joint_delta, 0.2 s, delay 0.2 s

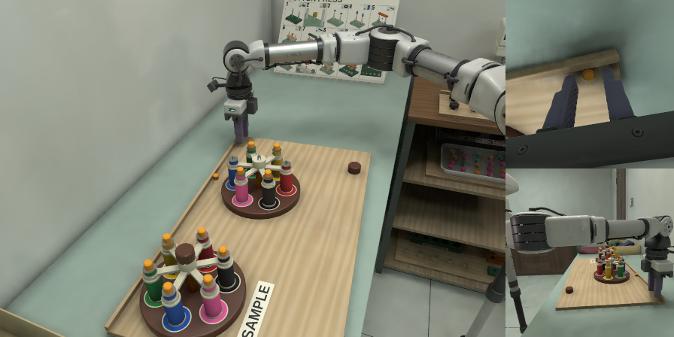R joints 40 92 -92 71 -87 89 -158, 866 -53 34, 0 0 -100, 14 -99 0, 29. Torso joints 523. Base. Camera 406 742 576, 39 -71 -58, -89 -45 -5

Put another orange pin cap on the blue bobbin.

R499497497500497496501471 B500500500
